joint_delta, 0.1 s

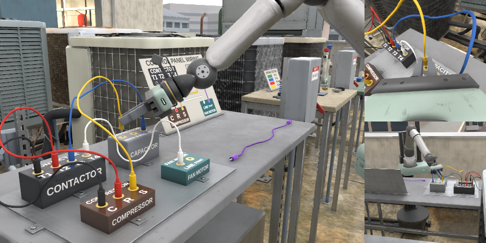R joints 12 40 18 95 3 -13 -16, 785 41 126, 86 13 -50, 14 -99 0, 12. Torso joints 498. Base. Camera 641 851 328, 0 -97 -25, -100 0 1

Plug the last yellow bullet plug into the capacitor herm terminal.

R500502500501499497500488 B500500500
